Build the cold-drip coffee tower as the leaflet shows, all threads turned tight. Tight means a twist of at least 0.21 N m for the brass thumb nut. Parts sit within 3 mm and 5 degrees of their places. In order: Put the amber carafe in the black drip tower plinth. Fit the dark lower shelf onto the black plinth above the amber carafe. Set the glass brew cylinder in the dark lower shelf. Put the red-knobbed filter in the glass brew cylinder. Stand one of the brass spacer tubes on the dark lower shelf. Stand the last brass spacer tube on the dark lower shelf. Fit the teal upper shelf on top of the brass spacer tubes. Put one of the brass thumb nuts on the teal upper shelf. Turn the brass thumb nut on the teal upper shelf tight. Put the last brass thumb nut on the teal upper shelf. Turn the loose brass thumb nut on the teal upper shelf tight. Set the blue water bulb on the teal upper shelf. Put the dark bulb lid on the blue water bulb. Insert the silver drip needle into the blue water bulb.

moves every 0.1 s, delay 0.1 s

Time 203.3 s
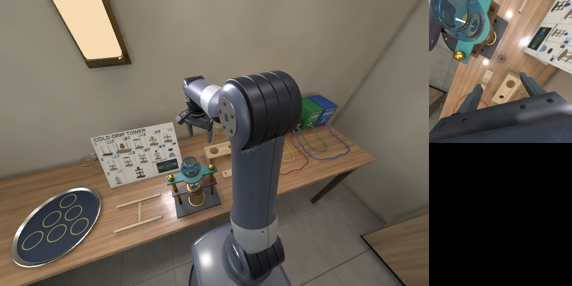C546 R487618372500600499411500545084e517531297

R501543500
R501545499
R501544499
R501544499
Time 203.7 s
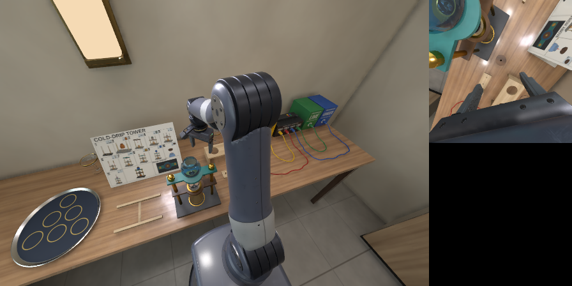C546 R487638373500600500411500545084e514534305

R501543499
R501544499
R500543499
R500543499
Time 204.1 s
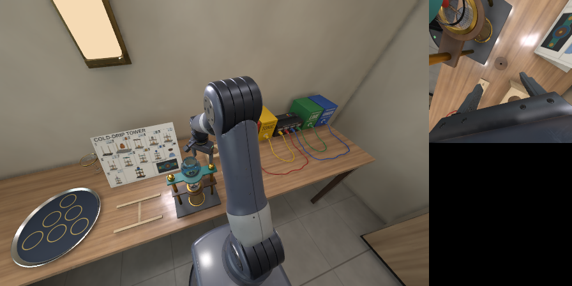C546 R487658373500600500411500545084e510540314

R501543499
R501544498
R501543499
R501541499
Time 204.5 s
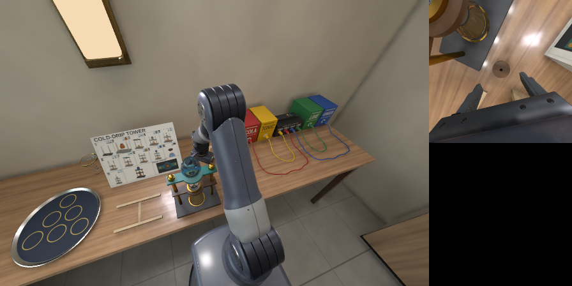C546 R487677372500600500411500545084e506548325

R501532500
R500522499
R500511499
hold
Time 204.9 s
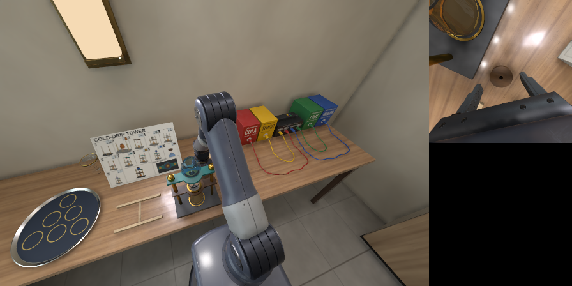C546 R487690372500600500411500545084e502557333

hold
hold
hold
hold
hold
R501499499
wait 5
R500508500
R500517501500500500486
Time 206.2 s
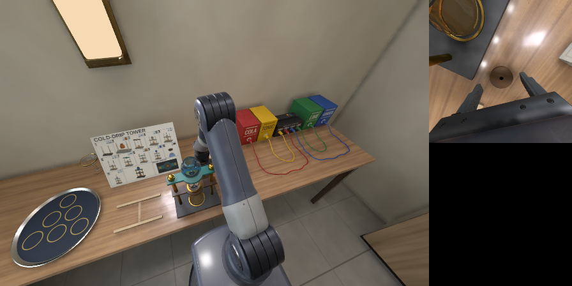C546 R487690372500600500411500545084e502558333

R500518501
R501513501
R501507500
hold
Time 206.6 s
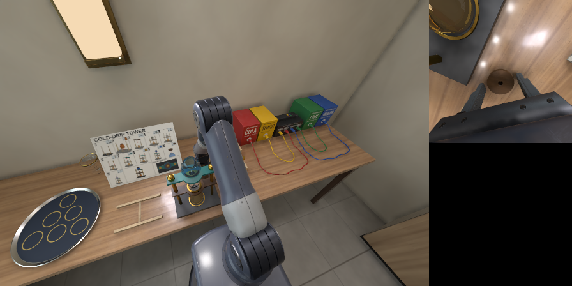C546 R487697373500600500411500545070e501563337

hold
R501499499500500501475
hold
hold
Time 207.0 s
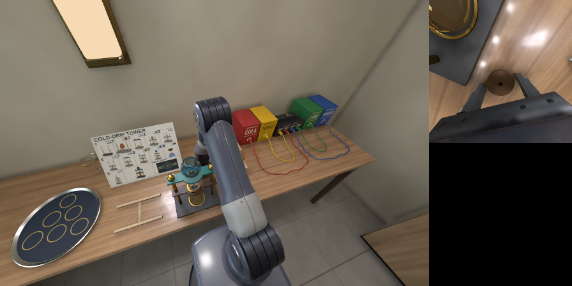C546 R487698373500600500411500545067e501563338

hold
hold
hold
R500484500
